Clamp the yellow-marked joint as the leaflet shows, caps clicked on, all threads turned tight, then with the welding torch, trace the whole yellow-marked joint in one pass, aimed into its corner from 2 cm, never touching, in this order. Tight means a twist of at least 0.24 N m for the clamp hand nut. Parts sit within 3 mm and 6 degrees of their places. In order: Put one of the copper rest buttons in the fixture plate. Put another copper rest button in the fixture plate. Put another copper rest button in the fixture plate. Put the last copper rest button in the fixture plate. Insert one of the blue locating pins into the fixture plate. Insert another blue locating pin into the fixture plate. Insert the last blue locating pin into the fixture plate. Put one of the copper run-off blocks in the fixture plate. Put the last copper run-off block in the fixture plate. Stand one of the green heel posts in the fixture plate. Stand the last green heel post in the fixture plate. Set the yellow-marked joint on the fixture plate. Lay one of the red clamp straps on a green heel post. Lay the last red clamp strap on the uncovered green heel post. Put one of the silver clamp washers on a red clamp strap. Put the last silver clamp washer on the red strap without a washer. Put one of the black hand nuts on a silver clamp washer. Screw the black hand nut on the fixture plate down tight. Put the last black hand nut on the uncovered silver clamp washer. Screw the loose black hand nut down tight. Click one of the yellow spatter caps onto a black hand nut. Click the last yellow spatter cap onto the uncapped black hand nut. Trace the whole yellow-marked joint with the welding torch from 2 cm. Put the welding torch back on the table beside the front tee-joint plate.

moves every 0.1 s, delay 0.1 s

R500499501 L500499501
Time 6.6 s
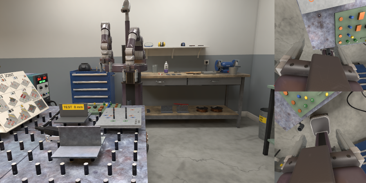C511 R424538700500600501408500538094e422427745 L485550630500600500408500539094e495449683

B500502501
B501509504
B501518508
B502528512
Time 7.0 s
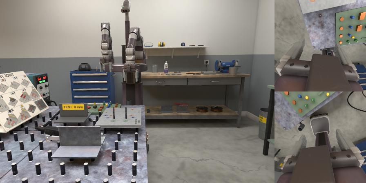C511 R426538699500600501407500538094e423427744 L487550629501600499408501538094e497449682

B503536517
B503544520
B503552523
B503558526
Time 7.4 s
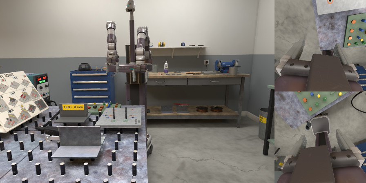C511 R445538690500600501406500533094e437427735 L509550623500600500406500534094e514449677

B504563529
B504567531
B504570532
B504572533
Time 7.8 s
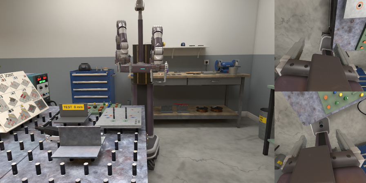C511 R476538677500600501403500525094e464427722 L546550615500600500403500526094e545449670

B504573533
B504572532
B504569531
B504566530
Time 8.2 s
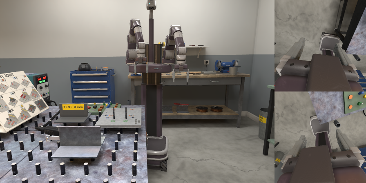C511 R513538666499600501401499516094e496427710 L588550611500600500401500516094e581449665

B503561528
B503555526
B503549523
B503542519
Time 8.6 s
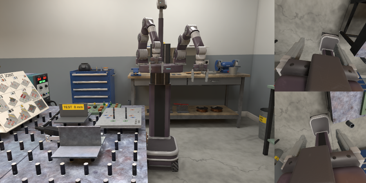C511 R544538659499600501400499508094e524427701 L623550610500600500400500508094e613449664

B502533515
B502524511
B501515507
hold
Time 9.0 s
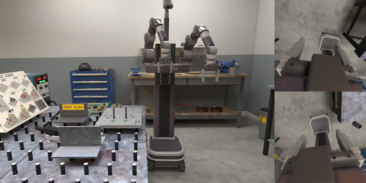C511 R560538656499600501400499504094e541427697 L642550611500600500400500504094e631449664

hold
hold
hold
hold
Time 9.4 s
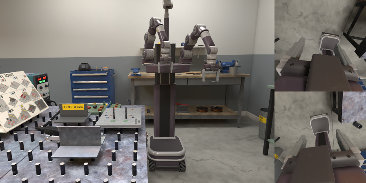C511 R560538656500600501400500504094e542427697 L642550611500600500400500504094e633449665

hold
hold
hold
hold
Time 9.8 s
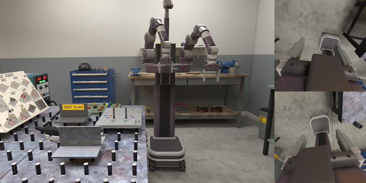C511 R561538656499600501400499504094e543427697 L642550611500600500400500504094e633449664

B502500500
B509500500
B518500500
B528500501
